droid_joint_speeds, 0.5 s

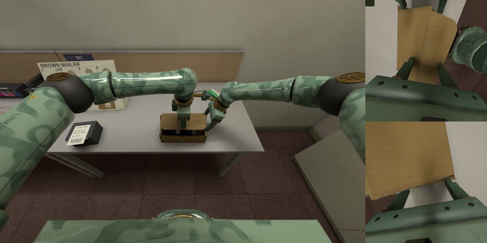R joints 96 27 -121 75 132 -53 -41, 552 -126 835, 0 36 -93, 100 -1 0, 90. L joints 92 10 -94 85 108 -99 17, 499 -5 921, 12 0 -99, -99 1 -12, 60. Torso joints 316. Base. Head 0 52. Camera 147 0 1345, 62 0 -78, 0 -100 0

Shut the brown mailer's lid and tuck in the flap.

[0.00, 0.00, 0.00, 0.00, 0.00, 0.00, 0.00, 0.18, -0.15, 0.00, -0.08, 0.02, -0.48, 0.19, 0.03, 0.45, 0.000, 0.000, 0.000, 0.000, 0.00, 0.00]
